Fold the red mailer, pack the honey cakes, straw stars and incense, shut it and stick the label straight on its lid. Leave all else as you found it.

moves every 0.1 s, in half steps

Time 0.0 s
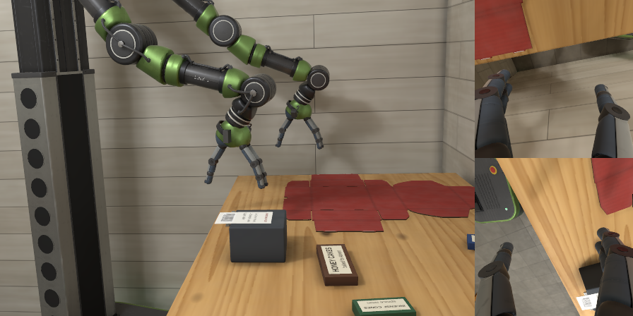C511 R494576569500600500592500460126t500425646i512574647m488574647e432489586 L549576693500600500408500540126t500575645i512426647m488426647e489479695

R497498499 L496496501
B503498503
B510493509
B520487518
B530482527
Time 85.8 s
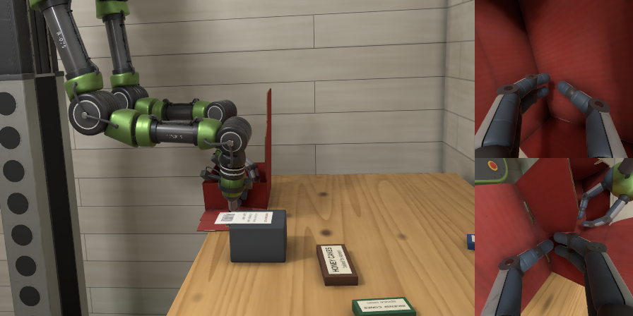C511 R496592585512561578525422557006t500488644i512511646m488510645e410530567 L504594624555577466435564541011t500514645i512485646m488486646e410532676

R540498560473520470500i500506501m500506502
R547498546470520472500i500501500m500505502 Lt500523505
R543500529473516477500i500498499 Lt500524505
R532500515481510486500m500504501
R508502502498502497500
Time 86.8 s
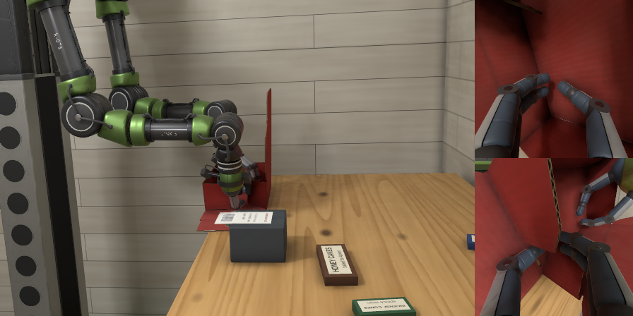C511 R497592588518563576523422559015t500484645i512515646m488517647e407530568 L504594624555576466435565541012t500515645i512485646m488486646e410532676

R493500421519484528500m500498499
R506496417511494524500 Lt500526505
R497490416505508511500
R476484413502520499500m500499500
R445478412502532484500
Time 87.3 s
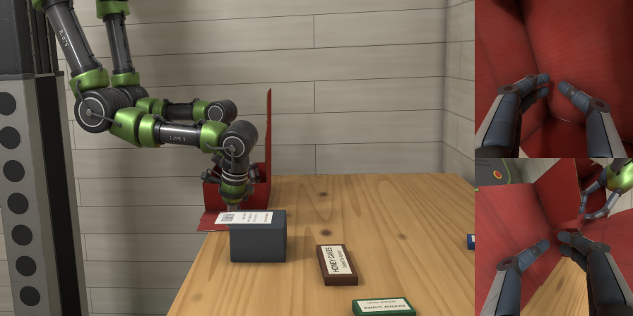C511 R495590570509557582532421552014t500484645i512514646m488515646e416528561 L505594624555577466435564541012t500515645i512485646m488486646e410532676

R420474411504538476500
R406478408506540470500
R402488406508538468500
R407508406510536472500 Lt500527504
R414528408512530475500
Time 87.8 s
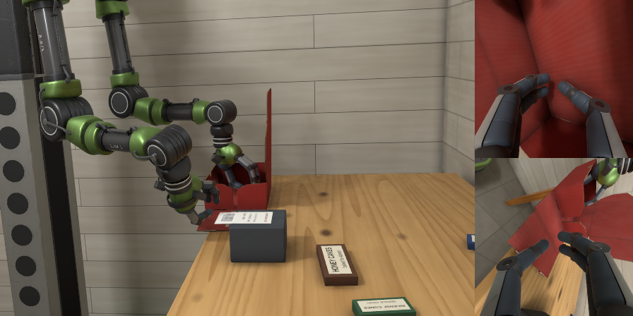C511 R476587549543548577528412539013t500484645i512514646m488515646e392532568 L505594624555576466436565541013t500515645i512485646m488486646e410532676

R426558420515524478500
R440584434514518481500 Lt500526505
R462604460513514487500
R481610482509510492500
R496594501507506496500
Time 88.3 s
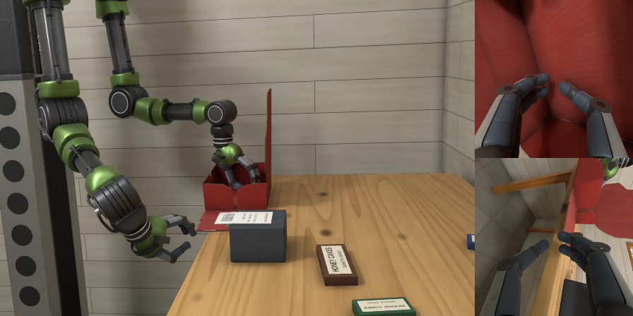C511 R464601537558533574520406526013t500484645i512514646m488515646e393532564 L505594624555576466436565541013t500516645i512485646m488486646e410532676

R503568508
R504538507500502500500
hold
R501506502 Lt500525505
hold
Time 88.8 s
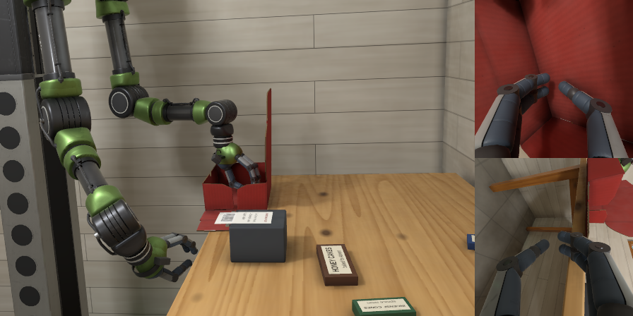C511 R464613537560531574519405524013t500484645i512514646m488515646e395532561 L505594624555576466436565541013t500516645i512485646m488486646e410532676

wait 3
R503502501
Lt500524505
hold
hold
R505500508500502500500
R509498521500506500500
R512496540500512500500 Lt500523505
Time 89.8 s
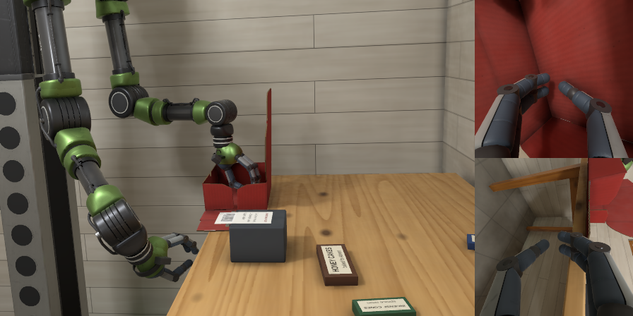C511 R465613538561531573519405524013t500484645i512514646m488515646e394532562 L505594624555576466435565541013t500516645i512485646m488486646e410532676

R515490552500516500500 L500520500
R515480555500516500500
R515468545500514500500
R510452527502506499500
R511440510502498499500t500499500i500501500m500501500
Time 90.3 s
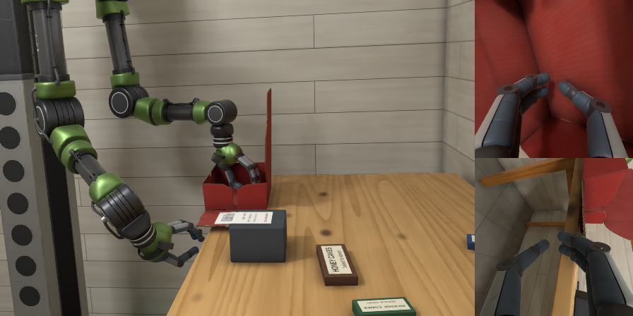C511 R468607548568531566522405522013t500484645i512514646m488514646e386532573 L505594624555576466435565541013t500516645i512485646m488486646e410532676

R514430500502488499500
R521428498500482500500t500498500i500503500m500504500 Lt500522505
R527428504500476500500
R531430511500474500500t500496500i500504500m500507500
R534432519500474500500i500505500m500507500
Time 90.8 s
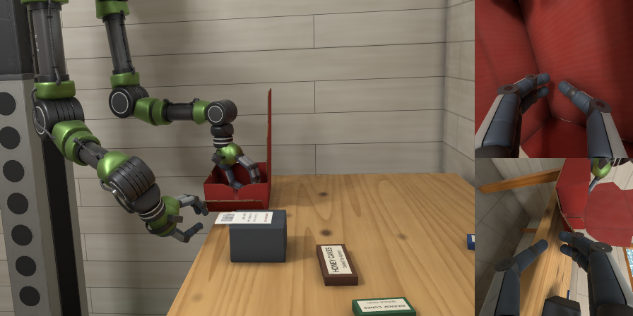C511 R472592549559531575519405525018t500482645i512516646m488518646e387532572 L505594624555576466436565541013t500515645i512485646m488486646e410532676

R532434527500474500500t500496500i500507501m500507501
R529440533502476499500t500496500i500508501m500506501 Lt500522506
R526444540502476499500t500495500i500510501
R522452548501478502500t500496500i500511501m500502500 Lt500523505
R520458552501480502500t500496500i500511500m500502500 L494518502t500524505
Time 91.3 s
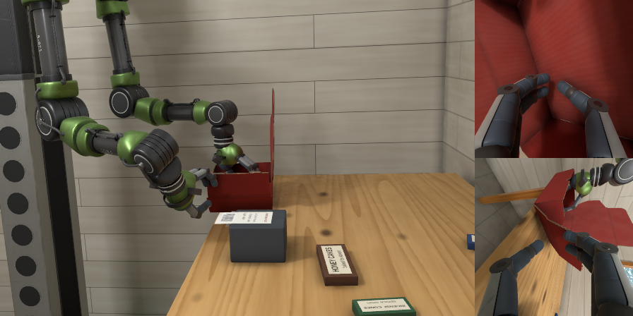C511 R477579556544531584514405528033t500475645i512525647m488525647e390532569 L505594623555576466436565540011t500514646i512485646m488486646e410532676

R517466556498482501500t500496500i500510500m500503500
R513472556498484501500t500496500i500509500m500504500 Lt500525504
R510478556496484501500t500495500i500509500m500504500
R507482555494486502500t500495500i500508500m500504500 Lt500526504
R508488552492486503500t500495500i500508500m500504500
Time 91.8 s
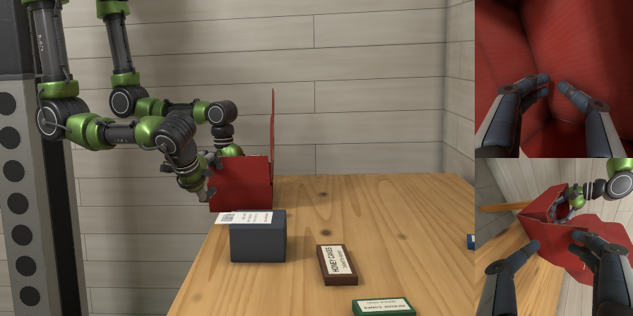C511 R480573568533534588511406532048t500468646i512536646m488530647e390532569 L505594623555576466436565540011t500514646i512485646m488486646e410532676

R507492551491486504500t500495500i500507500m500505500 Lt500526504
R507496548488488503500t500496500i500506500m500505500 Lt500526504
R506498546486488504500t500495500i500506500m500505500 Lt500527504
R507500543480488506500t500496500i500505500m500505500
R506504542476486506500t500495500i500506500m500505500
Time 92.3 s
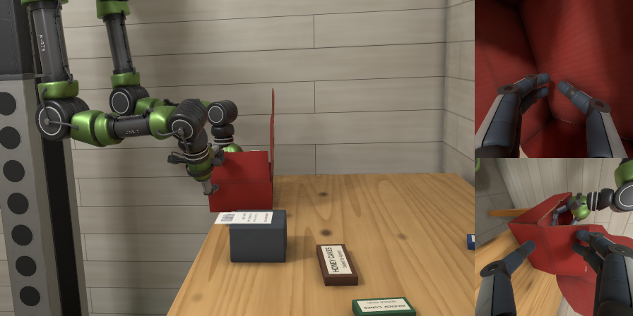C511 R482572579523544587511410542061t500461645i512543646m488537647e391532570 L505594623555576466436565540012t500515645i512485646m488486646e410532676

R506508539470486505500t500496500m500505500 Lt500527504
R507514536468488506500t500495500i500506500m500505499
R506520534464488507500m500504500
R505524530461490506500i500504501
R505526526457490507500i500502501m500501500
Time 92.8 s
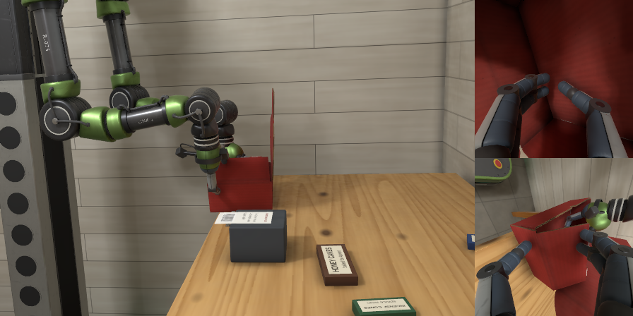C511 R483576586512565575510424564073t500456646i512549646m488543647e393532570 L506594623556576466436565540012t500515645i512485646m488486646e410532676

R504528521454492506500t500502500i500496501m500498500 Lt500527504
R504528517456492505500
R504528514457496504500t500505500i500492500m500495500
R502526511463498505500t500506500i500497500
R501524509469500504500 Lt500528505
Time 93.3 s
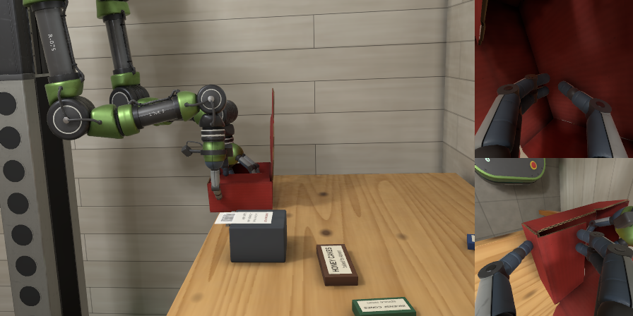C511 R484582588506584553510446584067t500459645i512543647m488542647e396532571 L506594623556576466436565540013t500515645i512485646m488486646e410532676

R500522507473500503500t500506500i500497500m500494500
R500520507478502503500t500506500m500494500
R499518506479500504500i500496500m500494500
R499518506481500503500t500505499
R499516503481498503500m500497500
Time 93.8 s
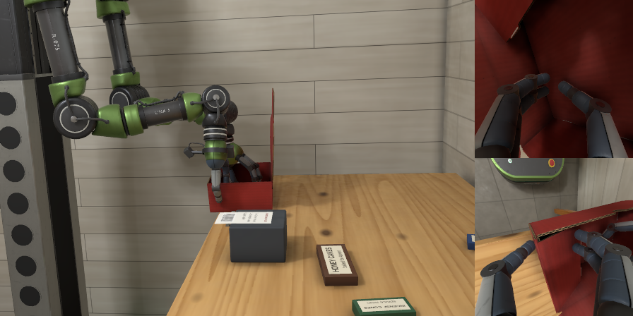C511 R484586589504593536511464593059t500463646i512540647m488537646e399532572 L506594623556576466436565540013t500516645i512485646m488486646e410532676

R498516501481500500500
R500514500482500502500t500506500i500497500m500496500
R500512500482500502500m500495500
R500512500482500502500t500505500i500496499m500495500
R499512498482500502500t500505499i500496499m500494499
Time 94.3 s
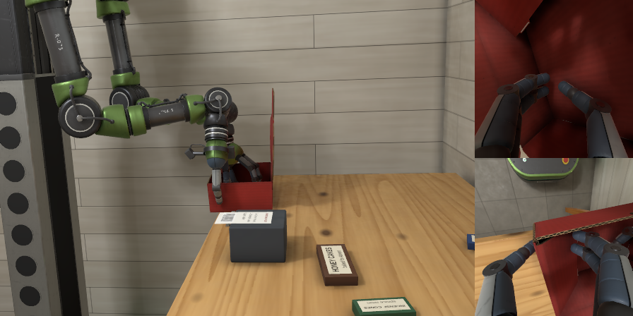C511 R484589588503597522511478597051t500467645i512537647m488534646e400532574 L506594623556576466436565540013t500516645i512485646m488486646e410532676

R499510498482500502500t500505500m500495500
R499510498485500503500t500505500i500497500
R499508498488500503500t500505500m500496500
R499506498492500503500t500505499i500497500m500495500
Rt500506499i500496500m500494500
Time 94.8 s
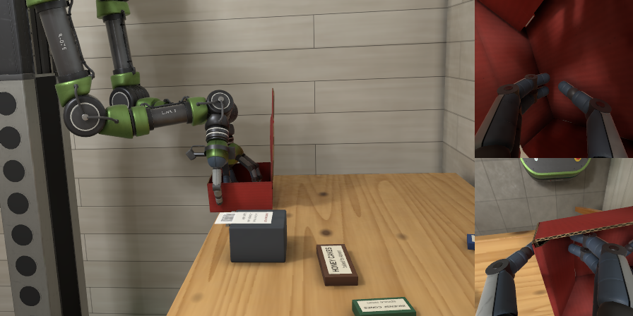C511 R484590588502600510511490599042t500472645i512532646m488529646e402531575 L506594623556576466436565540013t500516645i512485646m488486646e410532676

R497504499498500501500t500507499i500496500m500494500
R498504501t500508498i500496499m500493499
Rt500509498i500495499m500492499
Rt500509498i500495499m500492498
Rt500510498m500492498
